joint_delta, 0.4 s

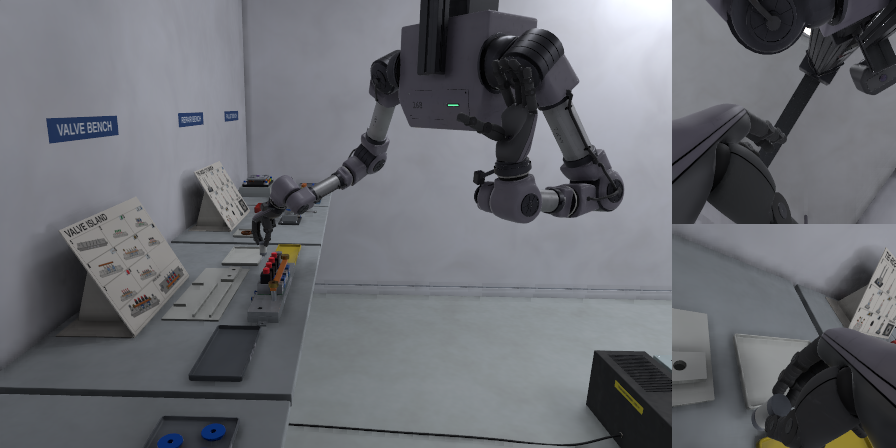R joints -24 37 95 -4 -68 94, 292 -578 91, 0 0 -100, 24 -97 0, 17, tips 15 31 124, 22 65 125, 5 62 125, -12 42 55, -28 40 51. L joints -40 11 137 7 69 5, 244 277 573, 76 -17 62, 61 -13 -78, 96, tips 15 12 123, 26 -105 124, 5 -106 125, -16 -106 122, -40 -102 103. Torso joints 668. Base. Camera 943 874 545, -53 -81 -24, -84 55 1

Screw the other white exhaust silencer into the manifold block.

R443547533525613412485t502519493i499491497m500489495r500500500l500500500 L500500500500500500500t500500500i500500500m500500500 B500500500
